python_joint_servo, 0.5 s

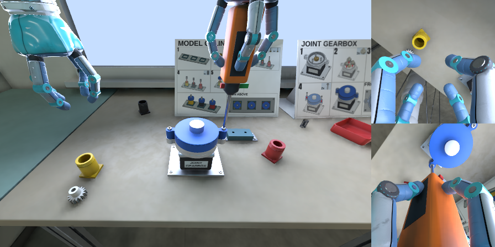R joints 90 40 -72 100 96 -90 79, 425 -86 1111, 0 0 -100, 100 -1 0, 35, tips 0 -24 122, 23 0 122, 0 24 122, -25 0 122. L joints 80 60 -78 112 -88 82 69, 417 217 1046, -1 1 -100, 100 1 -1, 46, tips 0 30 123, 29 0 123, 0 -29 123, -30 0 123. Torso joints 549. Base. Head 0 35. Camera 163 0 1160, 82 0 -57, 0 -100 0
right.servo_j([1.566, 0.690, -1.263, 1.750, 1.675, -1.577, 1.382])
right.gripper.move(0.035)
right.move_thumb(0.000, -0.024, 0.122)
right.move_index(0.023, 0.000, 0.122)
right.move_middle(0.000, 0.024, 0.122)
right.move_ring(-0.025, 0.000, 0.122)
left.servo_j([1.399, 1.040, -1.366, 1.953, -1.541, 1.430, 1.200])
left.gripper.move(0.046)
left.move_thumb(0.000, 0.030, 0.123)
left.move_index(0.029, 0.000, 0.123)
left.move_middle(0.000, -0.029, 0.123)
left.move_ring(-0.030, 0.000, 0.123)
torso.move(0.549)
base.move(0.000, 0.000, 0.000)
head.move(0.001, 0.613)

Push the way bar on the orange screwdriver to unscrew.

right.servo_j([1.555, 0.687, -1.272, 1.750, 1.667, -1.569, 1.379])
right.gripper.move(0.020)
right.move_thumb(0.000, 0.002, 0.108)
right.move_index(-0.012, 0.000, 0.098)
right.move_middle(0.000, -0.012, 0.098)
right.move_ring(0.012, 0.000, 0.099)
left.servo_j([1.400, 1.038, -1.366, 1.948, -1.539, 1.431, 1.197])
left.gripper.move(0.045)
left.move_thumb(0.000, 0.029, 0.124)
left.move_index(0.029, 0.000, 0.124)
left.move_middle(0.000, -0.029, 0.124)
left.move_ring(-0.029, 0.000, 0.124)
head.move(0.004, 0.612)
